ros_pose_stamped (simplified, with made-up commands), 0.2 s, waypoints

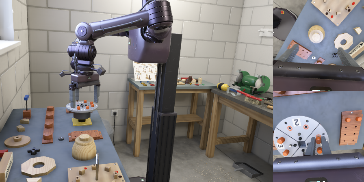R 440 -78 137, 0 0 -100, 1 -100 0, 16. L 439 381 253, 0 0 -100, 84 54 0, 110. Base. Camera 538 1333 552, -31 -92 -25, -95 30 7
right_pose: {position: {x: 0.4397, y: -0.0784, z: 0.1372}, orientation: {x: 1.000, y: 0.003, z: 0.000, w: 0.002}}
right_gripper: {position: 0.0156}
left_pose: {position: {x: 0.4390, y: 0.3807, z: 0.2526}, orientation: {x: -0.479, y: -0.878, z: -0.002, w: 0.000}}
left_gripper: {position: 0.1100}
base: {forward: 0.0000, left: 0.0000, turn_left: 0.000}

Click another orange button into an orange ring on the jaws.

right_pose: {position: {x: 0.4390, y: -0.0786, z: 0.1298}, orientation: {x: 1.000, y: 0.003, z: 0.000, w: 0.002}}
right_gripper: {position: 0.0000}
left_pose: {position: {x: 0.4391, y: 0.3808, z: 0.2523}, orientation: {x: -0.479, y: -0.878, z: -0.002, w: 0.000}}
